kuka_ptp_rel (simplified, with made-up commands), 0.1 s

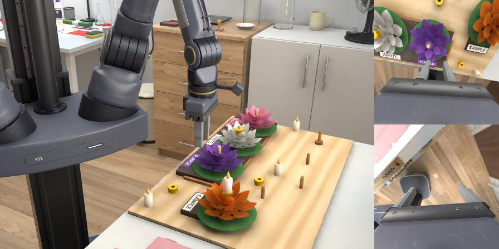R joints 9 8 -10 96 -19 70 -14, 395 -392 283, 0 0 -100, 0 -100 0, 110. L joints -18 19 -40 132 -17 28 33, 304 300 113, -1 1 -100, 63 -77 -1, 32. Torso joints 510. Base. Camera 1106 -193 585, -79 44 -42, 49 87 0

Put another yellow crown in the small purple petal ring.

R: PTP_REL {A1 -0.01, A2 -0.03, A3 0.01, A4 -0.03, A5 0.00, A6 0.05, A7 0.00}
L: PTP_REL {A1 -3.60, A2 2.46, A3 1.02, A4 -0.51, A5 1.65, A6 -0.22, A7 3.56}
